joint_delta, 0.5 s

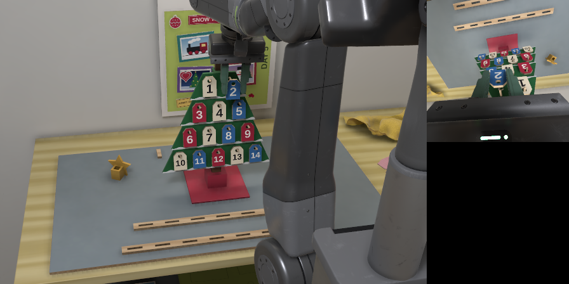R joints -12 13 84 -2 76 -164, 492 15 314, 12 -1 -99, 7 100 0, 30. Torso joints 435. Base. Camera -545 274 838, 83 -17 -53, -19 -98 1

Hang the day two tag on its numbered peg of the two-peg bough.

R505514482504500464490
